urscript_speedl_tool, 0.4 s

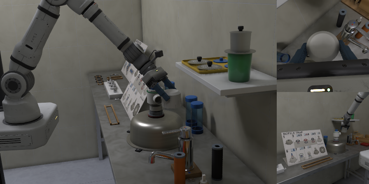R 110 394 1296, 62 70 -35, -49 0 -87, 75. Base. Camera 1450, -1 28 96, 100 5 0

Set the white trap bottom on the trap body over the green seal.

speedl(in_tool([0.014, -0.081, -0.191, 0.04, 0.00, -0.04]), a=5)
rq_move(109)
set_base([0.000, 0.000, 0.000])
